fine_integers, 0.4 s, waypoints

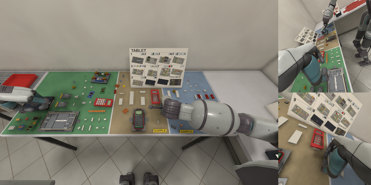R 475 -167 7, 0 0 -100, 95 -30 0, 1, tips 24 41 133, 27 69 136, 9 55 86. L 357 476 225, 0 0 -100, -34 94 0, 8, tips 24 -38 133, 26 -79 135, 9 -54 93. Base. Head 0 53. Camera 122 0 666, 60 0 -80, 0 -100 0
47540,-16736,684,25348,18501,43,86,2405,4055,13348,2749,6899,13601,872,5463,8612,35729,47586,22472,-5499,30901,14,822,2402,-3803,13339,2611,-7898,13486,891,-5432,9283,0,0,0,8,9213

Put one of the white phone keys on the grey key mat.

45786,-13962,5634,22515,21925,-20,0,2484,4568,13155,2826,6434,13377,873,5464,8097,35730,47591,22482,-5499,30898,13,850,2392,-3814,13338,2601,-7903,13479,892,-5435,9297,-1,-5,0,7,9207
